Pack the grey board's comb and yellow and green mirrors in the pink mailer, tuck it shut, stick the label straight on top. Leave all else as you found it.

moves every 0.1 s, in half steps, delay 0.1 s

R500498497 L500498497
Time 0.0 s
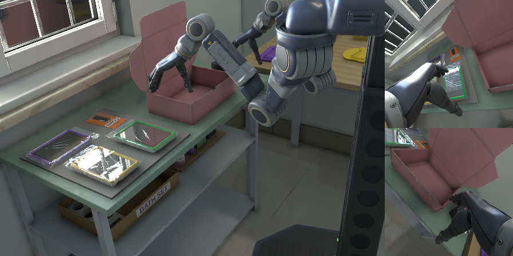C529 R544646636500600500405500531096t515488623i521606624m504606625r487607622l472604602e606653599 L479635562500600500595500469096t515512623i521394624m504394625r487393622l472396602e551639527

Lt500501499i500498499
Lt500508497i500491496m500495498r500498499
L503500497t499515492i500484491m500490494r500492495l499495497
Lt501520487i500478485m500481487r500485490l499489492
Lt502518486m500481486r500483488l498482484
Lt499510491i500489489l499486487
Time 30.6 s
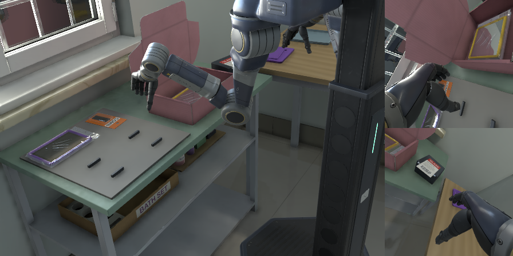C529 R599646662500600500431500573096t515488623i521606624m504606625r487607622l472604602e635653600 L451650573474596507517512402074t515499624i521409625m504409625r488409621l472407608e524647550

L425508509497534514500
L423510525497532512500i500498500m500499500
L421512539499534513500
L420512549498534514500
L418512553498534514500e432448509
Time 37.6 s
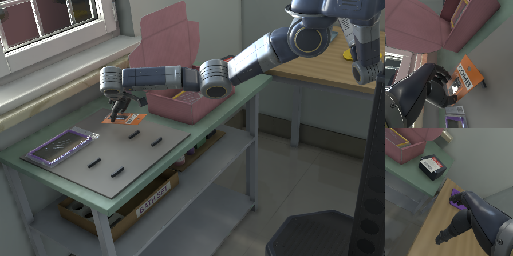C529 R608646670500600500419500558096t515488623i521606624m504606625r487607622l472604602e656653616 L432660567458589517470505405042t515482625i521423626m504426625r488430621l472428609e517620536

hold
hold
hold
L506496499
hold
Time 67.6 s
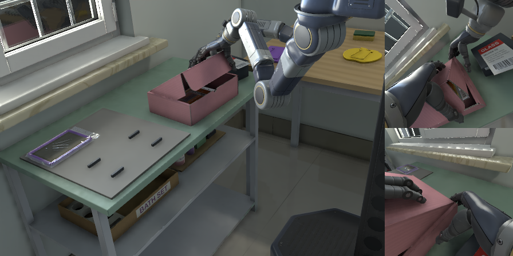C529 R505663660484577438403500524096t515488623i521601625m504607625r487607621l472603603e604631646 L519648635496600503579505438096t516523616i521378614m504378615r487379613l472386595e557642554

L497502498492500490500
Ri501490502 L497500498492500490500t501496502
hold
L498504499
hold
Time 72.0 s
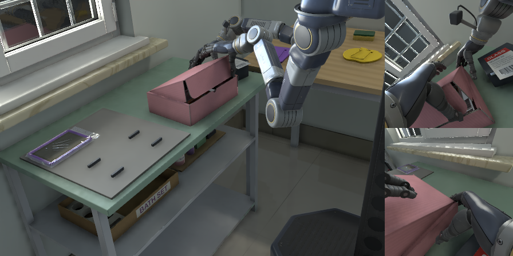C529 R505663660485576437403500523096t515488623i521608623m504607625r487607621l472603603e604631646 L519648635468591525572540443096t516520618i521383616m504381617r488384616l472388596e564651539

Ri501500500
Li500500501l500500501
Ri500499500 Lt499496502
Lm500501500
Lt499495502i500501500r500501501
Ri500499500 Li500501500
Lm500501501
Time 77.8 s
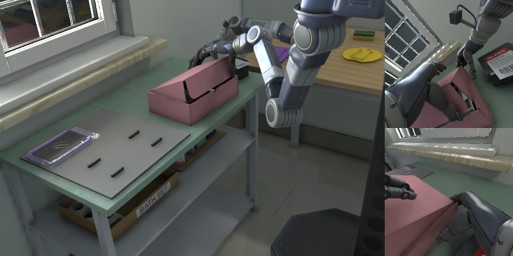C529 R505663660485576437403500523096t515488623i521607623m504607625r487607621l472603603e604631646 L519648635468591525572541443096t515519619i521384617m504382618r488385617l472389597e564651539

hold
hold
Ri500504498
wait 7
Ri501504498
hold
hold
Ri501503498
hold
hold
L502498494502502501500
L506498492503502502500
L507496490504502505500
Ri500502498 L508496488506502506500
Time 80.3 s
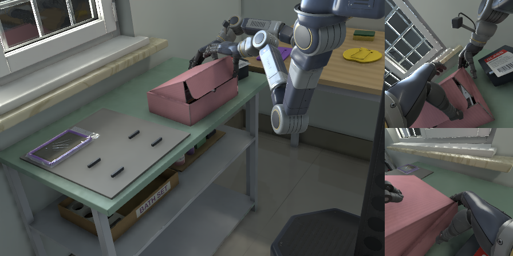C529 R505663660485576437403500523096t515488623i521608623m504607625r487607621l472603603e604631646 L522646631462587531568549445096t517517619i521384617m504382618r488385617l472389597e568654533

L507498493
L503500495502500501500
L502500497
hold
hold
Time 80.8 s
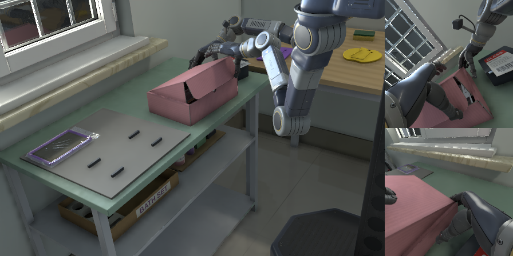C529 R505663660485576437403500523096t515488623i521608623m504607625r487607621l472603603e604631646 L523646631461587531567550445096t516517620i521384617m504382618r488385617l472389597e569654532

hold
hold
hold
hold
hold
hold
hold
hold
hold
Ri501502499
hold
hold
hold
Ri501503498
Ri501503498
Ri501503498
hold
hold
hold
hold
Ri500503498
Ri500502498
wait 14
Ri501503498
hold
hold
hold
hold
hold
hold
Ri500503498
Ri500503498
Ri500503498
hold
hold
L496504499493500493500
L492508504485500483500
L490512508482500476500
L491514506479500474500
L492514504480500477500
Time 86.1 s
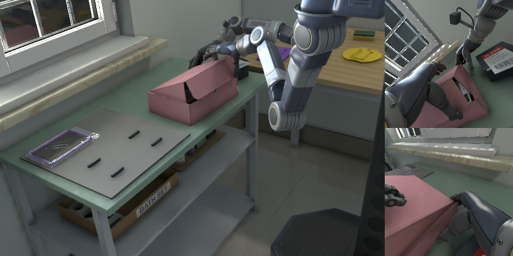C529 R505663660485576437403500523096t515488623i521608623m504607625r487607621l472603603e604631646 L522649632474594521573533441096t516517619i521384617m504382618r488385617l472389597e564651540

Ri501502499 L493510503481500478500
L493506503485500480500
L493502503487500484500r500501500
L494502501488500485500
L496498502490500486500
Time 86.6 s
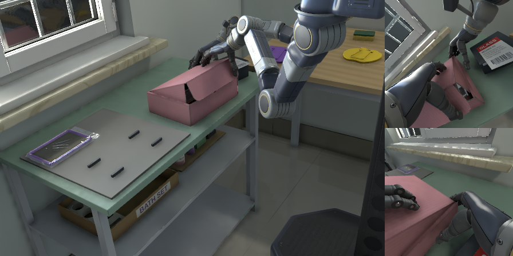C529 R505663660485576437403500523096t515488623i521608623m504607625r487607621l472603603e604631646 L521651632492600506577509437096t515517619i521384617m504382618r488385617l472389597e559645550

L496498502491500489500
L496496502491500489500
L497496501492500490500
L497498501496500492500
hold
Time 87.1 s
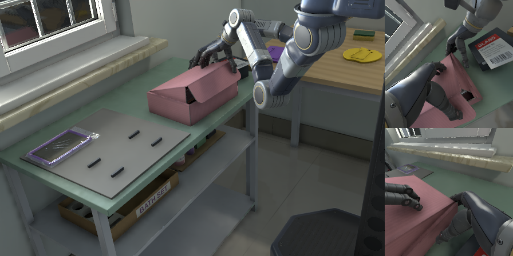C529 R505663660485576437403500523096t515488623i521607623m504607625r487607621l472603603e604631646 L520650633502600498578497437096t515517619i521384617m504382618r488386617l472389597e556641555

Ri501503498
Ri501503498
Ri501503498
hold
L498500499504500505500
L496498502509500511500
Ri500502498 L496494502513500516500
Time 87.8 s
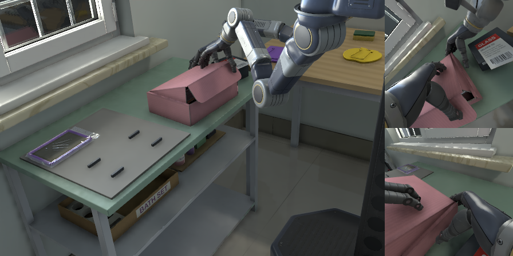C529 R505663660485576437403500523096t515488623i522608623m504607625r487607621l472603603e604631646 L520650633501600499578499437096t515518619i521384617m504382618r488386617l472389597e557642553

L494490501515500517500
L494488501513500516500
L496490502508500510500
L497494501
hold
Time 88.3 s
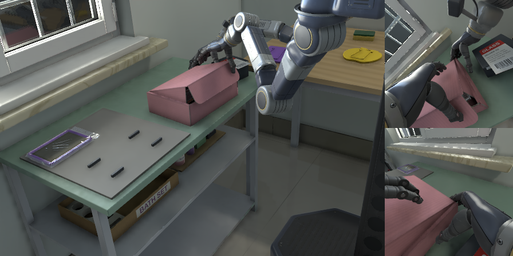C529 R505663660485576437403500523096t515488623i521608623m504607625r487607621l472603603e604631646 L518648634489599508577513438096t516521618i521384617m504382618r488386617l472389597e558645550

L501498498500500500500
hold
hold
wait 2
R499500497i501502499 L496494499505500503500
L494490501509500508500
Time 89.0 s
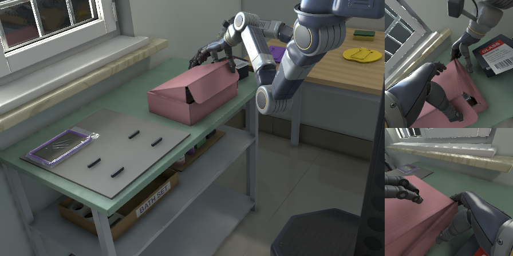C529 R505663660485576437403500523096t515488623i521608623m504607625r487607621l472603603e604630646 L518648634489599509577514438096t516520618i521384617m504382618r488386617l472389597e558645550

R501500496 L494484501511500512500
L494478501512500515500
L493474503512500515500
L493472503513500513500
L493476503513500513500
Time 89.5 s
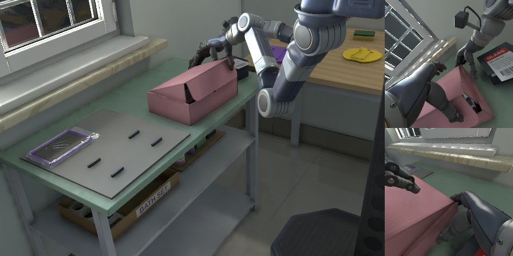C529 R505663660485576437403500524096t515488623i521608623m504607625r487607621l472603603e603630646 L517642636478596518574529440096t516522618i521384617m504382618r488386617l472389597e560647547

L493480503512500515500
L493484503510500514500
L493488503511500512500
L492492502511500512500
Ri501501499 L493496503511500512500
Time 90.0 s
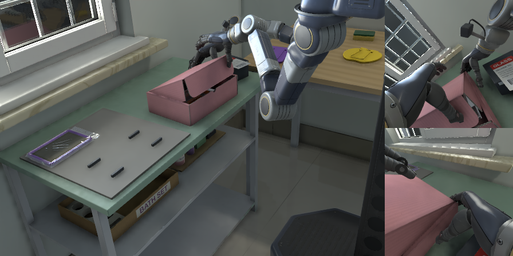C529 R505663660485576437403500524096t515488623i521609623m504607625r487607621l472603603e603630646 L515639637467591527570542443096t516522617i521384617m504382618r488386617l472389597e561648544

L494496501509500511500
L497498501506500509500
Ri501500500 L497498501
hold
L497500501503500502500
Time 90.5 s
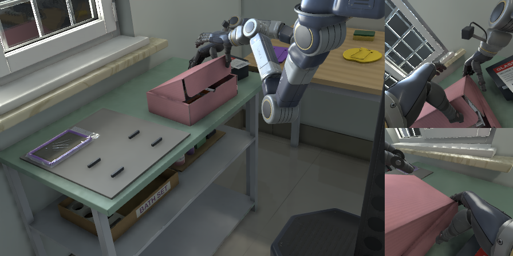C529 R505664660485576437403500524096t515488623i521609623m504607625r487607621l472603603e603630646 L514638637463588530568548444096t516522617i521384617m504382618r488386617l472389597e562649543

Ri501499500
hold
Ri501498500
L499506497502500504500
Ri501498500 L503512495504500505500
L504518493504500505500
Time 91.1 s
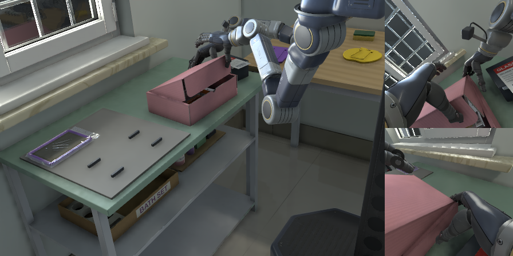C529 R504663660484576437403500524096t515488623i521608623m504607625r487607621l472603603e603630646 L514639637462587531568549445096t516522617i521384617m504382618r488386617l472389597e563650541

Ri501498500 L506520492504500505500
L506522492504500505500
L507522493504500505500
L506522494
L504518493502500504500
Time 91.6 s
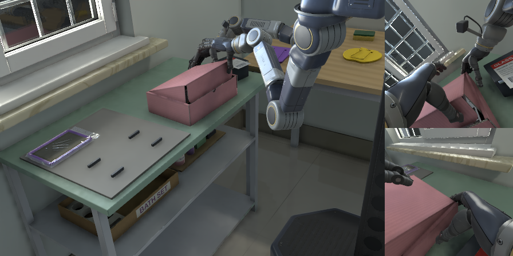C529 R504663660485576437403500524096t515488623i521608623m504607625r487607621l472603603e603630646 L516644636460585533566552446096t516522618i521384617m504382618r488386617l472389597e566653536

L502512497
L501504498
hold
hold
L498504499496500495500l500501501
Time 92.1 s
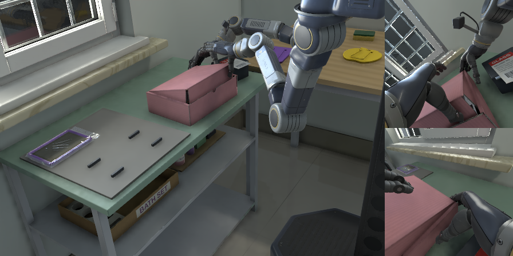C529 R504663660484576437403500524096t515488623i521608623m504607625r487607621l472603603e603630646 L517646635459585533566553446096t516521618i521384617m504382618r488386617l472389597e566653535

L498510499490500486500t499496502r500498499l500499500
L502514497485500480500t499500500i500498500m500499500r500496497l500497498
L506516492481500478500t500504498i500497499m500498499r500494496l500495496
L508518491480500477500t503505497
L511516491481500475500t499504497
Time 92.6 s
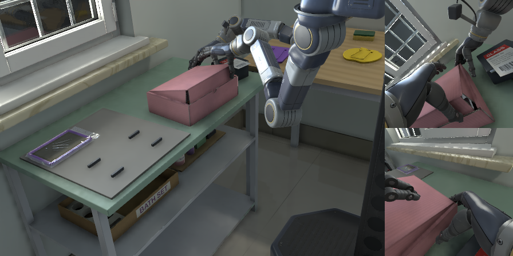C529 R505664660485576437403500523096t515488623i522604625m504607625r487607621l472603603e603631646 L518651634476595519574531440096t516524617i521381616m504381617r488381614l472385594e563650541

Ri500504498 L511516491481500475500t499502499l500499499
L510516492481500478500
Ri499505497 L506512494485500480500
L502508497486500481500
Ri500506497 L503512495485500483500
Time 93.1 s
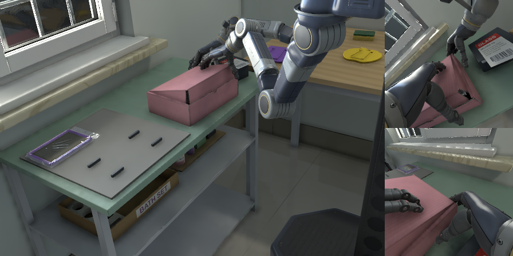C529 R505664660485576437403500523096t515488623i521605624m504607625r487607621l472603603e604631646 L521655632496600504578506437096t515526616i521380616m504379616r488380613l472384593e559646548

L502514497485500483500
L501512496487500484500m499502502
Ri500503499 L501508496488500485500
Ri500501500 L503508495491500489500m499503502
Ri500499500 L501506496494500491500m500505502
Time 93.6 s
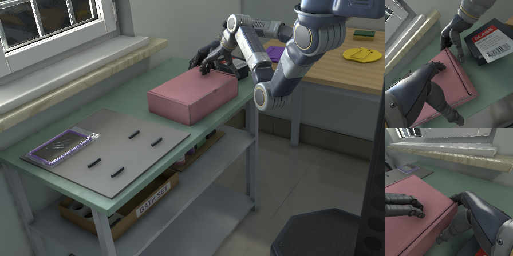C529 R505664660485576437403500523096t515488623i521608623m504607625r487607621l472603603e603631646 L522657632508599493577489437096t515526616i521380616m504377616r488380613l472384593e557642553

Ri500498501 L501506496494500494500
Lm500507503
hold
L503508495m500508503
R501496498t500503501i500496501m500495500r500495500l500496502 Lt500497501i500504503m500509504r500504503l500503503
R501484498502502501500t500511501i500488501m500488500r500488500l500490505 L503498495t500488507i500512508m500515509r500511507l500510508
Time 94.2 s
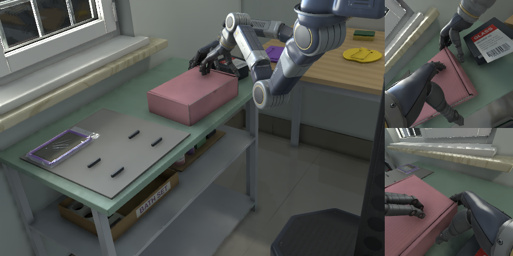C529 R505664660485576437403500523096t515489623i521605624m504606625r487606621l472602603e603631646 L522656632509599492577488437096t515526616i521381616m504378616r488381614l472384593e557642554

R502472501503504502500t500511501i500487501m500488500r500488500l500490505 L502482494i500512508m500514509r500512507l500511508
R503458502507510507500t500513500i500493501m500488500r500488500l500489503 L494458491498500496500i500515507m500514508r500512505l500510507
R506448502514518512500t500511500i500505500m500488500r500488500l500489502 L480442487502504497500t500492503i500515503m500514503r500511503l501510506
R507448500516524516500t500512500m500488500r500488500l500488501 L450450474506512494500t500486503i500512502m500513501r500510501
R505454496518524517500t500513500m500488500r500488500l500488500 L421470459507518493500t500488502i500511500m500512500r500513500l500506503
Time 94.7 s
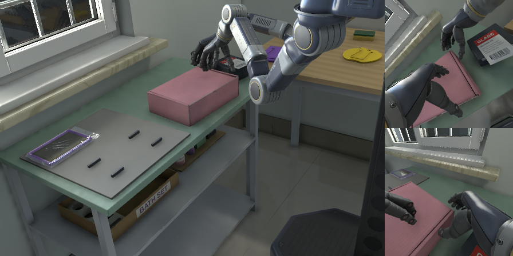C529 R505653661471580447407489535070t515507625i521600626m504586625r487586621l472583609e610637644 L517647629512599493574486434093t515510624i521404626m504400625r488399622l472400605e552638556

R502460494518524517500t500511500i500501500m500488500r500488500l500489500 L407484452510520492500i500511500m500512500r500512500l500507503
R501466491518526517500t500510500m500488500r500488500l500489500 L405490451511520491500t500490500i500511500m500512500r500512500l500509504
R504470491518526517500t500509500m500488500r500488500l500495500 L405488451510520492500t500489500i500511500m500512500r500513500
R505474489519526515500t500509500m500495500r500495500l500496500 L407486452510520492500t500490500i500511500m500512500r500512500l500513502
R506480487520526513500t500508500m500495500r500496500 L409490453510520492500t500491500i500512500m500512500r500512500l500513501
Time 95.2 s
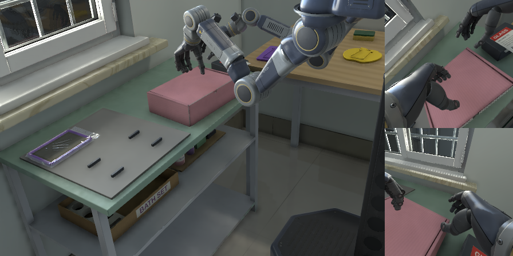C529 R505644661448581472421468553047t515523625i521601626m504569625r487568622l472570609e617645635 L491643616520598498558487420059t515492625i521420626m504418626r488419621l472412610e540634551

R509486487520526513500t501504499i500495501m500498499r500510500l500510500 L410496454510520492500t500491500i500512500m500512500r500512500l500511500
R515490486520528513500t500501500i500497500m500497500r500498500l500499500 L419512460509520494500t500491500i500512500m500512500r500512500l500509499
R519490486520528513500t500501500i500489500 L431526466509518494500t500490500i500506500m500507500r500505500l500510500
R526492486521526512500i500491499r500494500l501496500 L456526475508512496500t500489500i500505500m500506500r500505500l500509500
R533494486522528510500i500491499r500497500l501498500 L477518484504506498500t500489500m500504500l500505500
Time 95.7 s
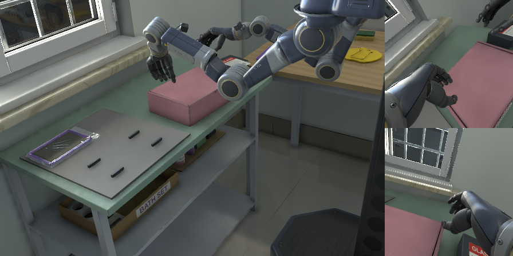C529 R509641658435576502441448563036t515527624i521590626m504566625r487567622l472569609e624653621 L471647607526596503543491410030t515479625i521434626m504433626r488432622l472430610e528626547

R543498486523528508500i500490500 L492508494t501494499i500505499m500504499l500503500
R552502487524526507500i500488500 L498502499t500497500i500501500m500501500
R566508489524526504500i500488500 Lt500498500
R574512490524524504500i500488500 Li500498500
R579516493525522502500i500491500
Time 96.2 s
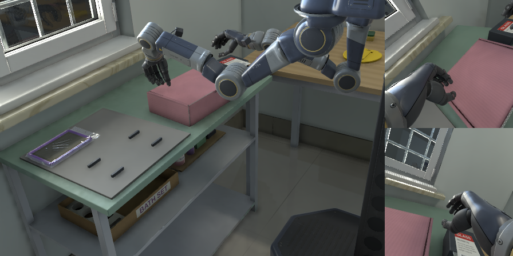C529 R524641656435568534461432561027t515528624i521574625m504566625r487566622l473569610e638657605 L470648606527596503542491410021t515472625i521436626m504435626r488435621l472433609e527626547

R581520494524518500500t501512497i500496499m500497499
R582522497524514497500t500501500i500497500m501500500
R579524498522512496500t500498500i500497500m500501500
R572524498522510493500
R562520498522506493500m500501500
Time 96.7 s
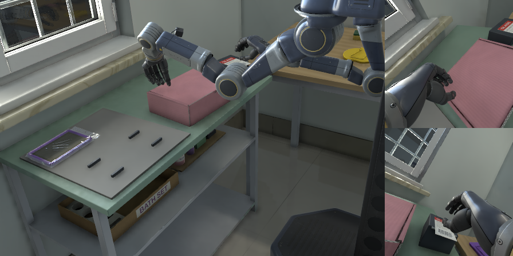C529 R545647656442560556466421550022t515529624i521567625m504566625r487566622l473569610e657654590 L470648606527596503542491410021t515471625i521436625m504435626r488435621l472433609e527626547

R544514499519502493500
R529510500513500495500
R514506500
R507502500
hold
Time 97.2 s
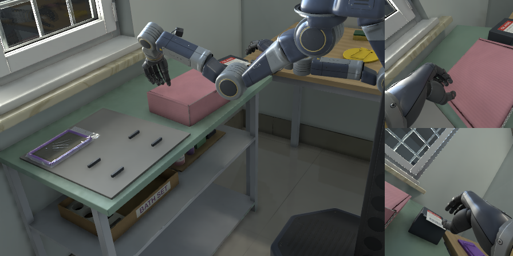C529 R552650656445556562463417542023t515528624i521566625m504566625r487566622l473569610e664651586 L470648606527596503543491410021t515471625i521436625m504435626r488435621l472433609e527626547

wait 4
L503498499
hold
R501500498501500498500
hold
hold
R498510503501500503500
R494524508
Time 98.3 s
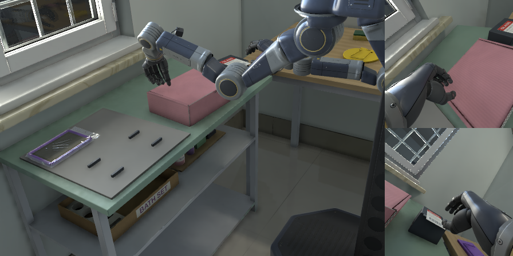C529 R552650656445556562463417542023t515528624i521566625m504566625r487566622l473569610e663651586 L470648606527596503543491410021t515471625i521436625m504435626r488435621l472433609e527626547

R491540513503500502500
R486548517505500503500
R482538519
R481522521t500503500i500496500m500496500r500495500l500496500
R484510520t500504500m500495500l500495500
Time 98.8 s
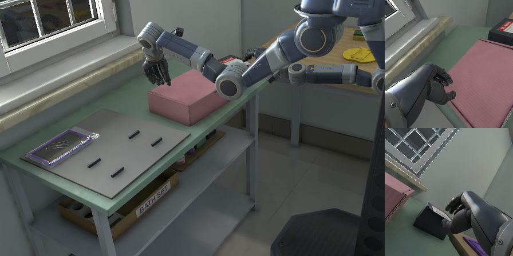C529 R548660660444553563465415540023t515528624i521566625m504566625r487566622l473569610e659653591 L470648606527596503543491410021t515471625i521436625m504435626r488435621l472433609e527626547

R489504517i500495500m500495500r500495500l500495500
R493502510t500504500i500495500m500495500r500494500l500494500
Ri500495500m500495500r500495500l500494500
Rt500503500i500495500m500495500r500494500l500494500
Rt500503500i500495500m500495500r500494500l500494500
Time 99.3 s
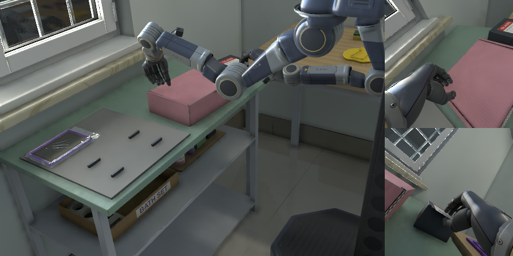C529 R545661664444553563464416540010t515533624i521558625m504558625r487557622l473560610e657654592 L470648606527596503543491410021t515471625i521436625m504435626r488435621l472433609e528626547

Rt500504500i500495500m500495500r500494500l500494500
Rt500504500i500495500m500495500
Rt500504500i500495500m500496500
Rt500505500i500499500m500500499
Rt500505499i500497499m500498499r500496500l500496500
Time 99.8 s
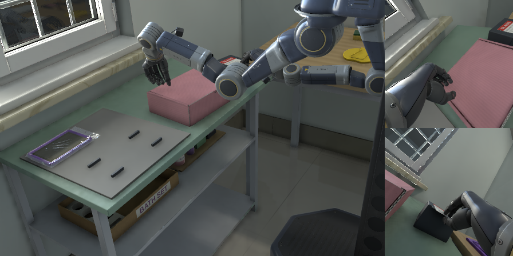C529 R546661663444553563464415540003t515535625i521553626m504553627r487551622l472553610e657654592 L470648606527596503543491410021t515471625i521436625m504435626r488435621l472433609e528626547

Rt501509497i500495498m500497498
Ri500497498r501498499
Rr501497499
R503502499500500500500
Rr500499499
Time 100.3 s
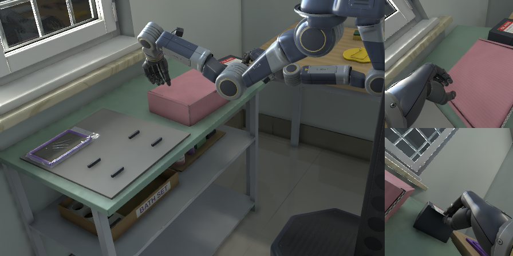C529 R546661664444553563465415540000t515536625i521551626m504552625r487549622l472549610e657654592 L470648606527596503543491410021t515471625i521436625m504435626r488435621l472433609e527626547

Rr500498499
Rm500499500
R500494500498500499500
R499484502497500498500
R499470504495500497500
